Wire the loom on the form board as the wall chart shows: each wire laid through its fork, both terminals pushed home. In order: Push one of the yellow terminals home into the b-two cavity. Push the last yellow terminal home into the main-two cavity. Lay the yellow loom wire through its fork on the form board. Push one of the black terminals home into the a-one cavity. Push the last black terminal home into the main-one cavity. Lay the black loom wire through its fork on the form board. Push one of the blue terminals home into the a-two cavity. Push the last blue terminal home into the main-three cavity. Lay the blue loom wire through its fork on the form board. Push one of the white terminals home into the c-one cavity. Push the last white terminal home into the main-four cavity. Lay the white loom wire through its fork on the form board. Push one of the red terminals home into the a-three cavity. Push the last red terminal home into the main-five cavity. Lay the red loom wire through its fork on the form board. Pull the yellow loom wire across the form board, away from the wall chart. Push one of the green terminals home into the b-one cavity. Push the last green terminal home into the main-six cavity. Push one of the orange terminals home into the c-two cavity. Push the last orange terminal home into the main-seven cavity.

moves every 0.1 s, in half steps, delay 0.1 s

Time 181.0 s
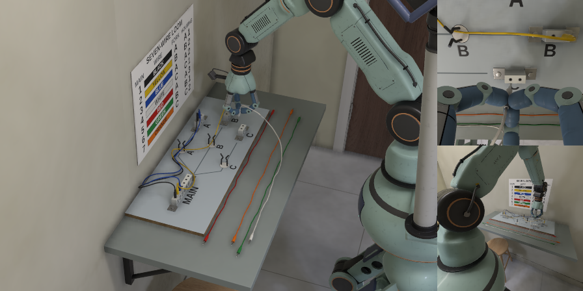C538 R517793666500600500575500566003t500489632i506503630m492506633e568674626

R508536497
R512538496
R512530496
R510520498
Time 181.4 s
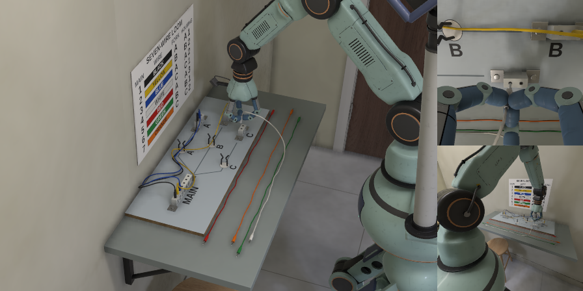C538 R519800666500600500575500566003t500489632i506503630m492506633e567676628

R506514498
R499510503
R496508508
hold
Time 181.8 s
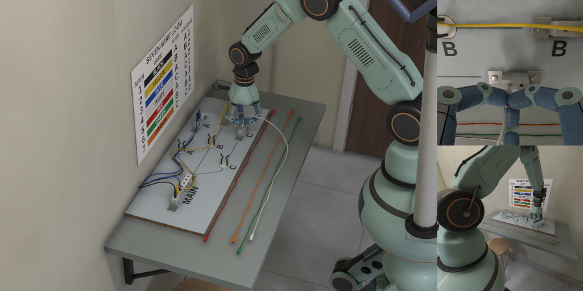C538 R520803666500600500575500566003t500489632i506503630m492506633e566678629

hold
hold
hold
hold
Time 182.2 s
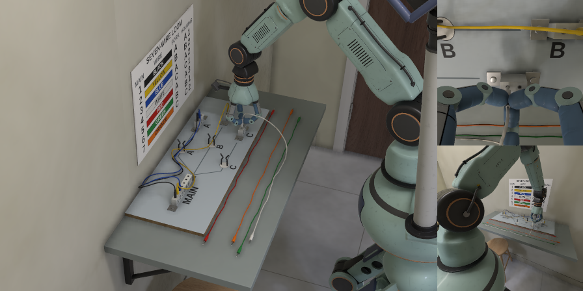C538 R520803667500600500575500566003t500489632i506503630m492507633e566678629

hold
hold
hold
hold
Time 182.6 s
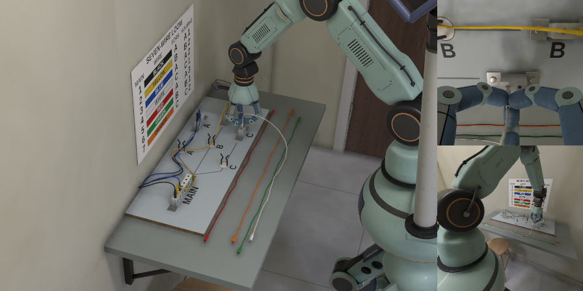C538 R520803667500600500575500566003t500489632i506503630m492507633e566678629

hold
hold
hold
hold
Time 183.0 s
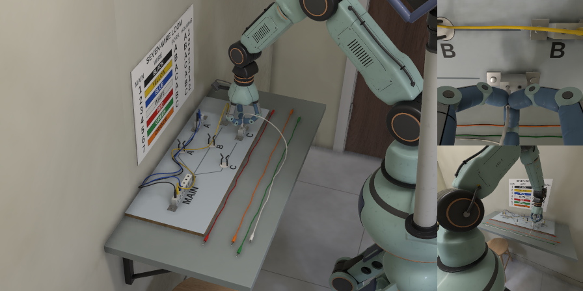C538 R520803667500600500575500566003t500489632i506503630m492507633e566678629

hold
hold
hold
hold
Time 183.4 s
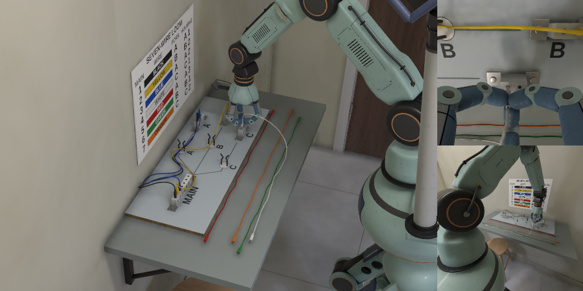C538 R520803667500600500575500566003t500489632i506503630m492506633e566678629

R497506502i496498497
R495508503t500505497m507494495
R497510502i495497497
R498512501
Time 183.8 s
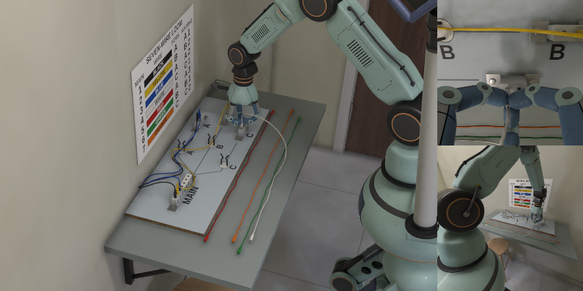C538 R519804667500600500575500566003t500489632i506504630m492507632e566679629

hold
hold
hold
R498512501t500509494i491495493m512491490
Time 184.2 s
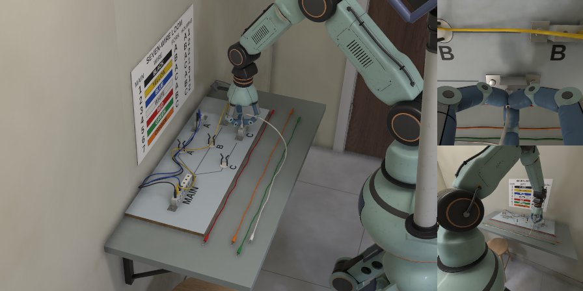C538 R519804667500600500575500566003t500489632i506503630m492506633e565679630

R498516501t500514490i484491486m518488483
R498520501t500516488i483490483m520487480
R498526501i483490484
hold
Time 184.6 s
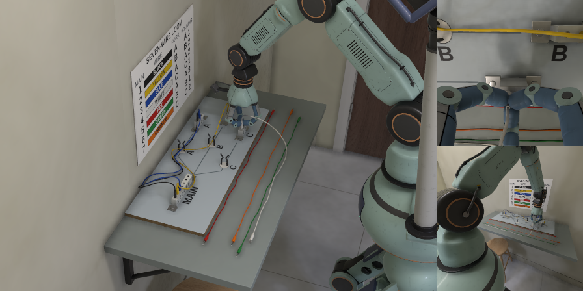C538 R519805667500600500575500566003t500489632i506504630m492507632e565680630

hold
R498504504
R498496504
R499494503
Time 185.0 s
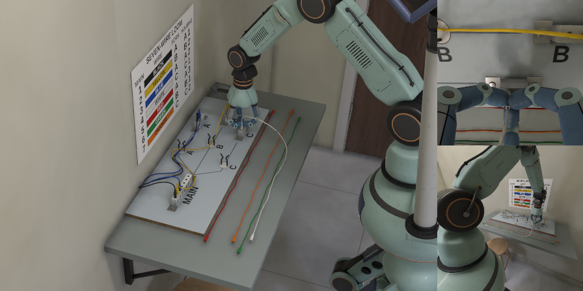C538 R519806667500600499575500566003t500490632i506504630m492507633e565680630

hold
Rt500516487i482490483m521486479
hold
Rm521486479
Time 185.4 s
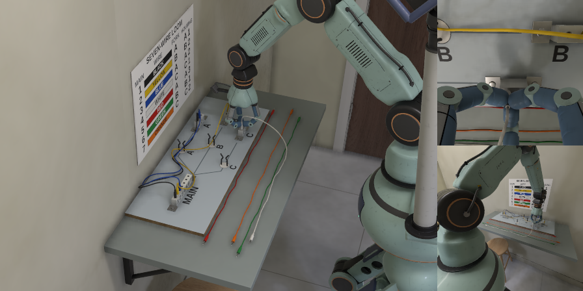C538 R519806667500600500575500566002t500489633i506503631m492506633e565680630

Rt500511491i488493488m515490485
Rt500501497i500500497m503497494
Rt500494500i509505501m494502499
Rt500492501i511506502m492503500
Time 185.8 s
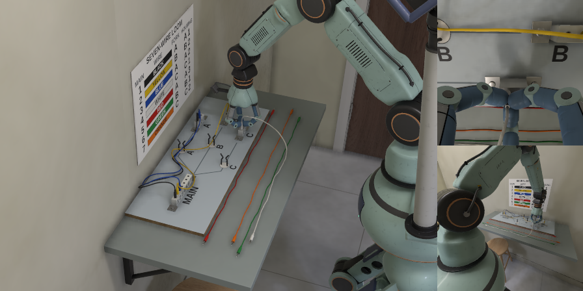C538 R519805667500600500575500566003t500489632i506503630m491506632e565680630

Rt500493501i510506503m492504501
Rt500497500i504503501m496502500
Ri501501500m499501500
R499494498
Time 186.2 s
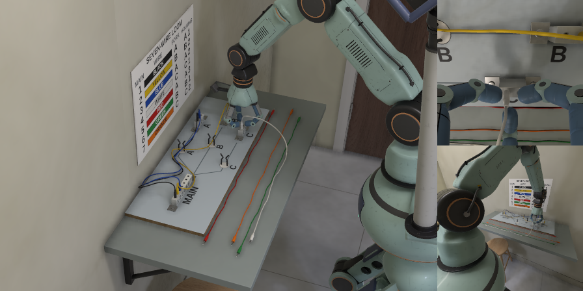C538 R519805667500600500575500566021t500481632i516509632m484509632e565680630

R499464491
R501432480500498500500
R504424456500490500500
R503436434500478500500
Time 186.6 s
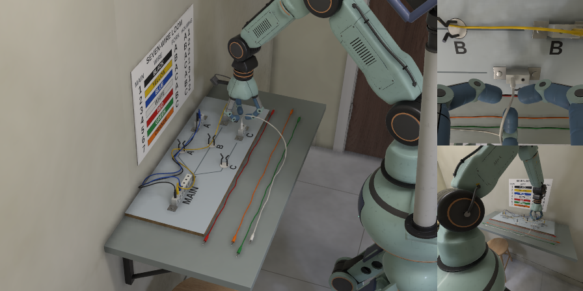C538 R519795664500600500574500567021t500481632i516509632m484510632e568675626

R503460413499460498500
R504480397499444498500
R505492392499432498500
R506498389497426499500
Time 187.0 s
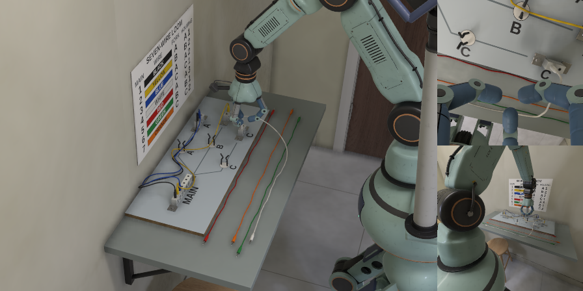C538 R520787644500600501547499588021t500481632i516509632m484510632e573665615

R504502390497426499500
R505502387498426501500
R504500386498426501500
R505500387499426498500
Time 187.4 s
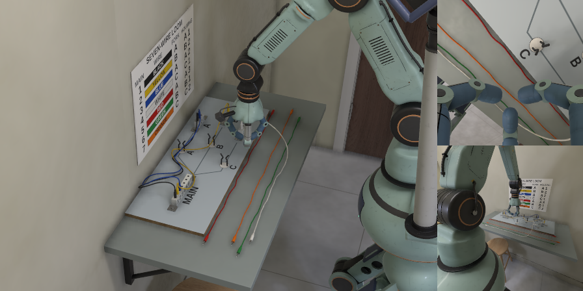C538 R521787619500600501491499600021t500481632i516509632m484510632e576660604

R505500387499426498500
R505500387497424499500
R505500387497424499500
R503502388497428499500
